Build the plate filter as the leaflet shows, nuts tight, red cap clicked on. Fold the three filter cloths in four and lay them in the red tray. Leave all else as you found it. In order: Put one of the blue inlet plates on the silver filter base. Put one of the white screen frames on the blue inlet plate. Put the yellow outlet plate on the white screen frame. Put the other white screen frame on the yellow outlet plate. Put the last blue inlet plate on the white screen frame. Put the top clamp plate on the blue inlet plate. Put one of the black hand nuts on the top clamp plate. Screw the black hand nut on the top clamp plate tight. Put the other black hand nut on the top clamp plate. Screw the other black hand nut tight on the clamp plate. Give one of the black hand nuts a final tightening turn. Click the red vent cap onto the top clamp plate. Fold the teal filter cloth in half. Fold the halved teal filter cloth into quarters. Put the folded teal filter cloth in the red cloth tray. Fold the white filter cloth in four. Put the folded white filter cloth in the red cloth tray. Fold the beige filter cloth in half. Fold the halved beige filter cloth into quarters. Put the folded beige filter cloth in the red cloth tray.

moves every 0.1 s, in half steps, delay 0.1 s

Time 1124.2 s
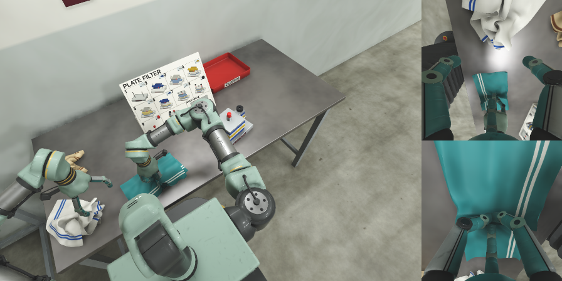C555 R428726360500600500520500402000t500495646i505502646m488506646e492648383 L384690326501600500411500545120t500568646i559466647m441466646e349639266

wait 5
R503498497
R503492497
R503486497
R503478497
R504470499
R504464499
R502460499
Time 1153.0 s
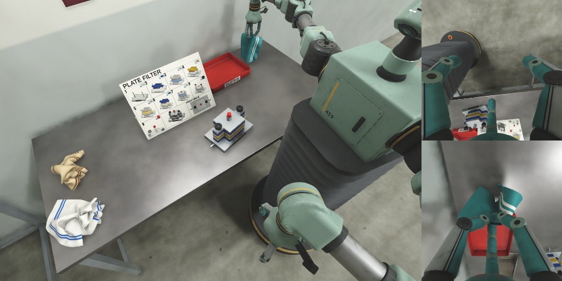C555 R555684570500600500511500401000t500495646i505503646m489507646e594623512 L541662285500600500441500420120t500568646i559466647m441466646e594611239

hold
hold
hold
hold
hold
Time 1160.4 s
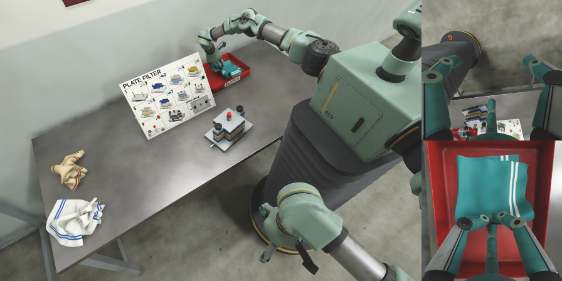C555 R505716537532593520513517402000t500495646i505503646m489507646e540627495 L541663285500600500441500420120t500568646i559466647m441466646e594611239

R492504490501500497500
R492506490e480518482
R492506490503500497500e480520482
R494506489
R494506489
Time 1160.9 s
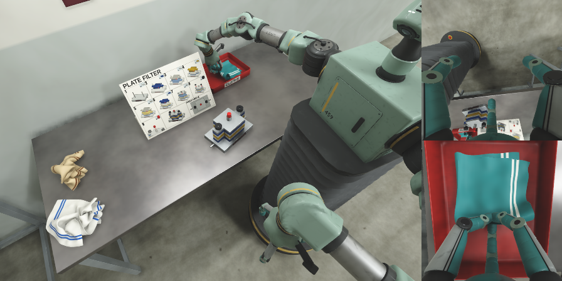C555 R503718536533592521513518403000t500495646i505503646m489507646e537629492 L541662285500600500441500420120t500568646i559466647m441466646e594611239

R492504490502500499500
R492504490
R492506490501500497500
R493506492
R495506491
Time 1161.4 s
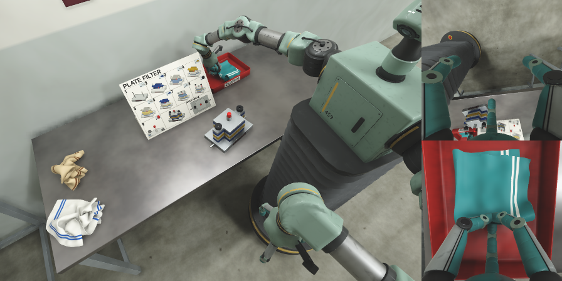C555 R501719535534591522513518403000t500495646i505503646m489507646e535631490 L541662285500600500441500420120t500568646i559466647m441466646e594611239

R493506492502500499500
R494506489
R494506489
R494506489e486524486
R496506491502500499500e489524487
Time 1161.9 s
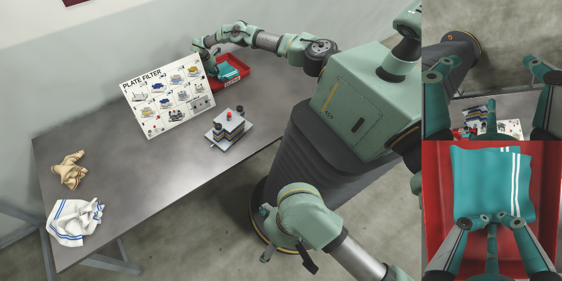C555 R499721533535591523514519403000t500495646i505503646m489507646e532634487 L541662285500600500441500420120t500568646i559466647m441466646e594611239

hold
hold
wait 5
R504494499
hold
hold
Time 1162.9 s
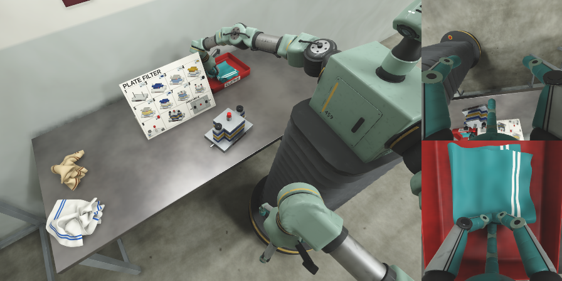C555 R498722532535591523514519403000t500495646i505503646m489507646e532636486 L541663285500600500441500420120t500568646i559466647m441466646e594611239

hold
Rt500529478i465480465
Rt500518486i475486477m526484478
Rt500492498i501501495m502498495
Rt500471501i524514501m481510501
Rt500471501i529518501m477514501
Rt500472502i528518503m476514503
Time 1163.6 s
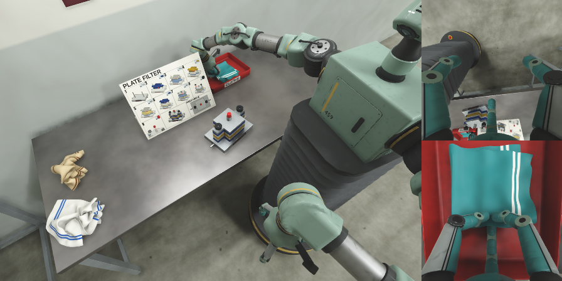C555 R498722533535591523514519403036t500473646i521511646m478513646e532636486 L541663285500600500441500420120t500568646i559466647m441466646e594611239

Rt500489500i513508501m489507501
Rm497502500
Rt500501500i499500500
R503496497m498501500
R503492497
R502486495499500503500m498501501
R500478496497500503500
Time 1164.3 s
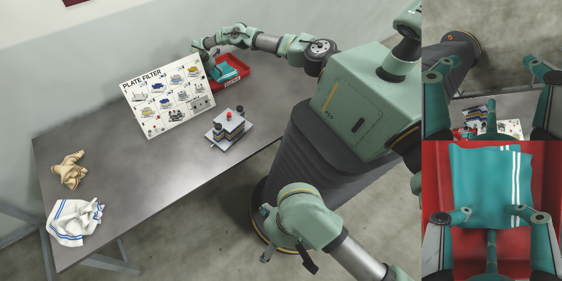C555 R498722532535591523514519403060t500462646i533520646m467519646e532635487 L541663285500600500441500420120t500568646i559466647m441466646e594611239

R500468496495500508500
R500460496490500514500m501500500
R503450497488500519500
R507444497485500523500
R515440499482500526500
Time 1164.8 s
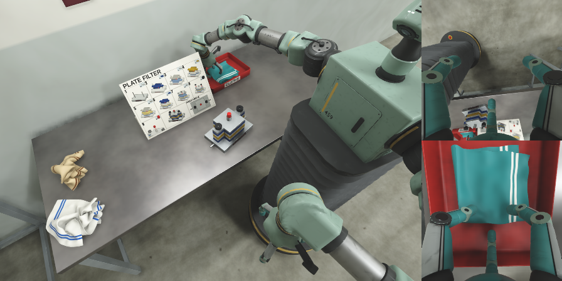C555 R497716532528594519512516402061t500462646i533520646m467520647e540628494 L541663285500600500441500420120t500568646i559466647m441466646e594611239

R520438501482500526500
R523442504482500526500
R525448503485500523500
R523460504487500518500
R520468503492500514500
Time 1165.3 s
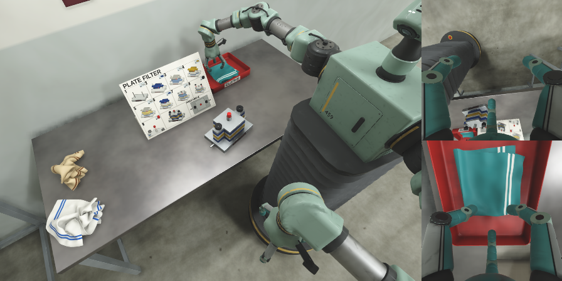C555 R500705532512599508511507401061t500462646i533520646m467520647e557624504 L541662285500600500441500420120t500568646i559466647m441466646e594611239

R513480501495500508500
hold
hold
hold
R504496499
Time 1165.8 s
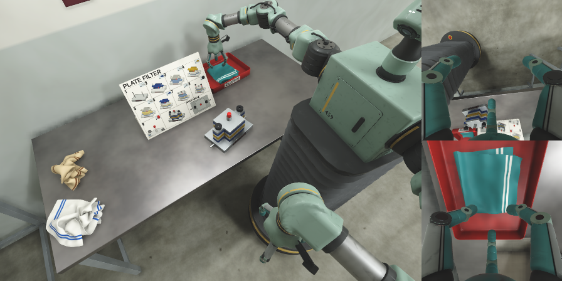C555 R502703533507600505510504401061t500462646i533520646m467520647e561624506 L541663285500600500441500420120t500568646i559466647m441466646e594611239

hold
R507488497t500492500i507503500m493503500 L504498499
R514476492498498501500t500484500i514508500m486508500 L502498495500502500500
R527456486497496503500t500476500i521511500m480511500 L501500491
R540432476495494504500t500477500i521512500m480512499 L499502487500504500500
R550414468496492506500m486508499 L499504485500506500500
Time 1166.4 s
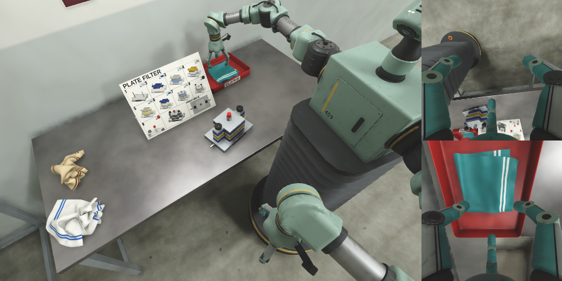C555 R504699531507600504512503401096t500443647i548528647m452528647e564623507 L540663284500600500440500420120t500568646i559466647m441466646e594611239

R557400459497492508500e585490521 L497504482500508500500
R556400451497490508500 L495506481500508500500
R550408440495490508500 L494506479501508502500
R542422431494488507500 L492506479501508502500
R532436421495484504500 L494506479500510500500
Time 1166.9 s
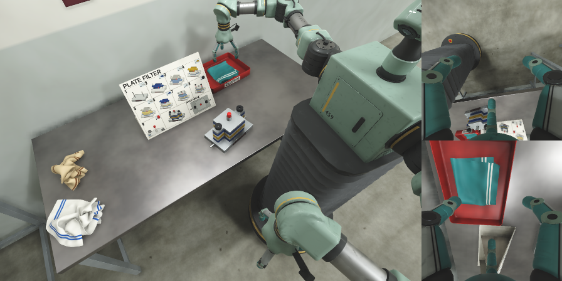C555 R514680521501600501518501402120t500432647i559534647m442534646e584620511 L539664281500600501436500423120t500568646i559466647m441466646e596611238

R525446409496480501500 L494506479500510500500
R522452400498478501500e513494501 L494506479500508500500
R520458390499476498500 L495506481500508500500
R520460383499476498500 L495506481500508500500
R519464375499476498500 L495506481498510501500
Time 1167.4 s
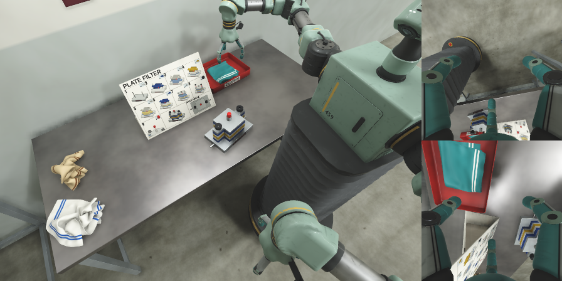C555 R518671502500600501532501405120t500432647i559534647m442534646e588618512 L537666277501600501431501427120t500568646i559466647m441466646e596611238

R517468371498476501500 L494506479499510503500
R516470368498476501500e463506497 L494504479501510502500
R515474366498476501500e449512496 L494504479501508502500
R515480366500476500500 L496506478500508500500
R514484368500476500500 L495506481500508500500
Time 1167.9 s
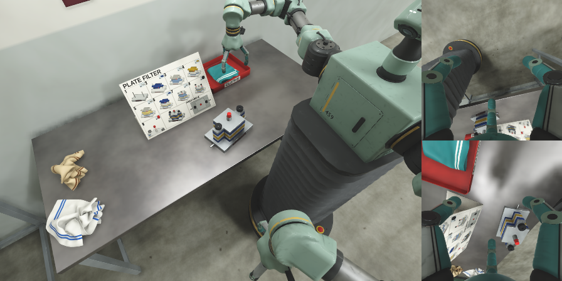C555 R521666477500600500547500412120t500432647i559534647m442534646e581619511 L536667273500600501427500432120t500568646i559466647m441466646e597612238

R511490372499476498500 L495506481500508500500
R508494375497474499500 L495506481500508500500
R504498375497474499500 L495506481500510500500
R499498374498472501500 L494506479500510500500
R495498374500472500500 L494504479500510500500
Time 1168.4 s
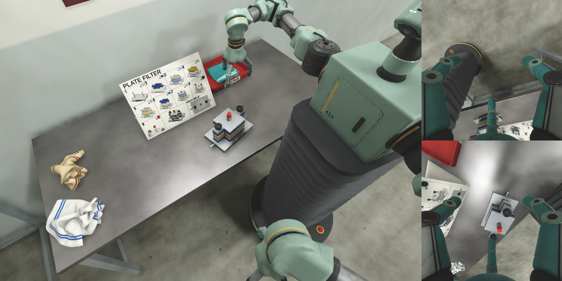C555 R521665454500600500560500420120t500432647i559534647m442534646e568619508 L534669270500600501423501436120t500568646i559466647m441466646e597612237

R490500373500472500500 L494504479500508500500
R488502372500472500500 L495504481500508500500
R486502373498472501500 L495506481498508501500
R488502372498472501500 L497506480499508503500
R488502374497472499500 L497506480499508503500
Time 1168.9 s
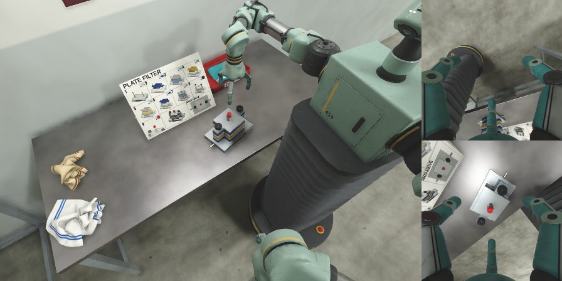C555 R518666427500600501575500434120t500432647i559534647m442534646e538619494 L532670265500600500419500441120t500568646i559466647m441466646e597612237

R493502374498472501500e387498393 L497504480501508502500
R495504375500474500500e393498389 L495504481500510500500
R502504377500472500500 L495504481500510500500
R511504378500474500500 L495506481500510500500
R518504380498474501500 L495506481500508500500
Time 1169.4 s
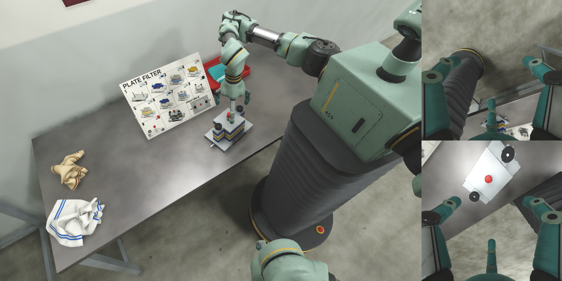C555 R517667403500600501586500449120t500432647i559534647m442534646e517619472 L531672261500600500416500446120t500568646i559466647m441466646e598613237

R525504381498476501500 L495504481500508500500
R528508382498476501500 L495506481500508500500
R531510384500478500500 L493504481500510500500
R533512385500478500500 L493506481500508500500
R535514384500480500500 L493504481500508500500
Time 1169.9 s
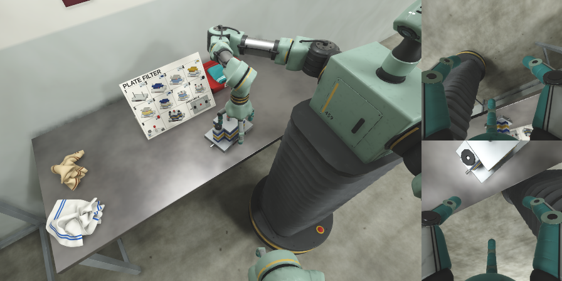C555 R521669382500600501593500462120t500432647i559534647m442534646e507619452 L529673258500600501413501451120t500568646i559466647m441466646e597613237

R536516386498480501500 L495506482500508500500
R538518385498480501500 L495504482498510501500
R540520386498478501500 L494504483498510501500
R542522386498478501500 L494504483498508501500
R545524387500478500500 L494504483501508502500
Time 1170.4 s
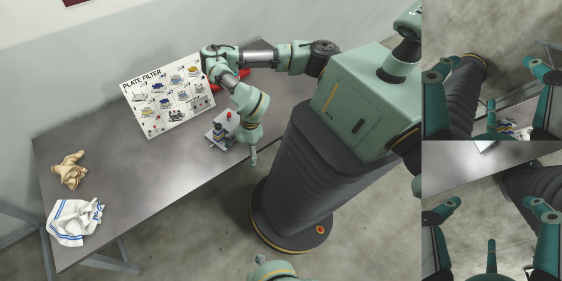C555 R529673357500600500597500477120t500432647i559534647m442534646e501622420 L528675254500600500410500457120t500568646i559466647m441466646e597613238

R545526389499478498500 L494506483500508500500
R548526390497480499500 L493504481500508500500
R551528391498480501500 L494504483500510500500
R555528391498480501500 L494504483500508500500
R558530393498478501500 L494504485500510500500
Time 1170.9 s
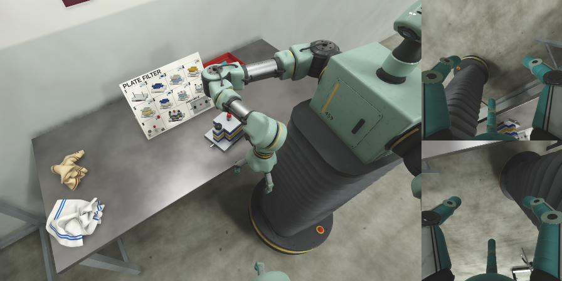C555 R537678337500600501599500490120t500432647i559534647m442534646e503624401 L526676250500600500408501461120t500568646i559466647m441466646e596614238

R559530396498480501500 L494504485498508501500
R555526408498482501500 L495504487498508501500
R548522424498484501500 L496502489498506501500
R538516443498488501500 L497500493
R528510461498492501500 L497498497500504500500
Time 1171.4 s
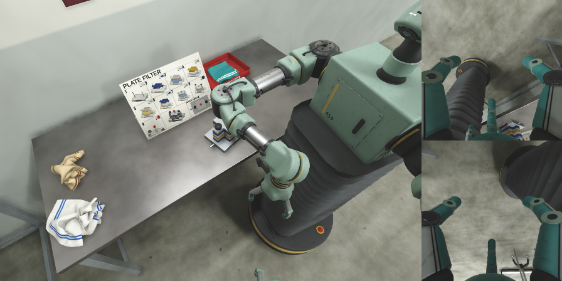C555 R547684318500600501600500502120t500432647i559534647m442534646e511627379 L525678246500600500406500466120t500568646i559466647m441466646e595614238

L498498501
hold
R504500500
hold
hold
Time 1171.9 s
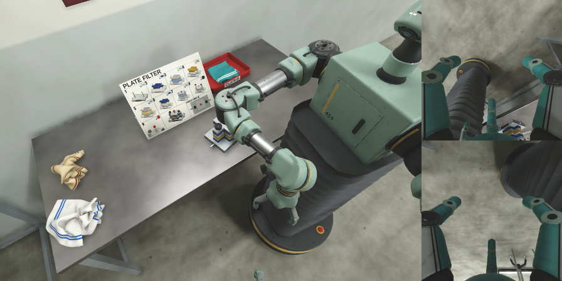C555 R550685314500600500600500505120t500432647i559534647m442534646e514628374 L524678246500600500405500468120t500568646i559466647m441466646e595614238

hold
hold
R500498504
R498498507
R499498509
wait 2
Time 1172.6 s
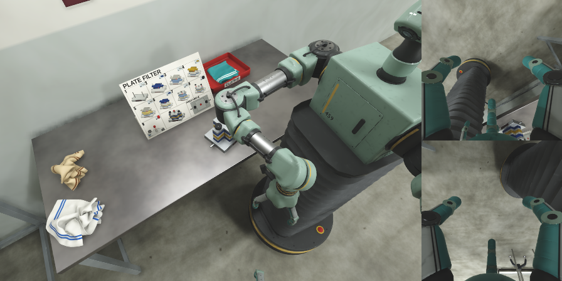C555 R550685314500600500600500505120t500432647i559534647m442534646e514628374 L524678246500600500405500468120t500568646i559466647m441466646e595614238

hold
hold
B501502498
B504506494
R501498502 B507511488
B510515483
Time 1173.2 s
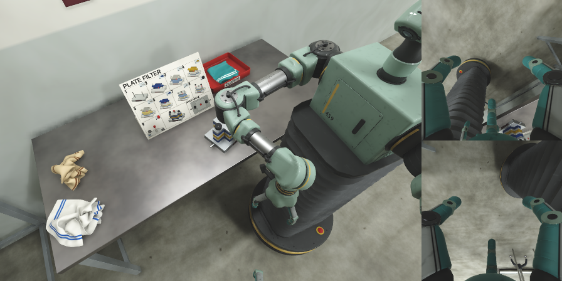C555 R549685314500600500600500503120t500432647i559534647m442534646e513628374 L522677246500600500405500469120t500568646i559466647m441466646e592614236

B514520478
B517525473
B520529468
B523533464
B527537459
